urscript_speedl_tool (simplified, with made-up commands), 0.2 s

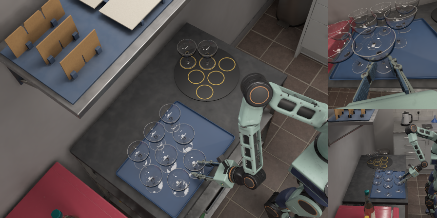R 5 1576 564, -71 61 36, 45 0 89, 40. Camera 1623, -8 88 48, 100 9 0

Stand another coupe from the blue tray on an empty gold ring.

speedl(in_tool([0.025, 0.000, 0.060, -0.02, -0.04, 0.01]), a=5)
rq_move(219)
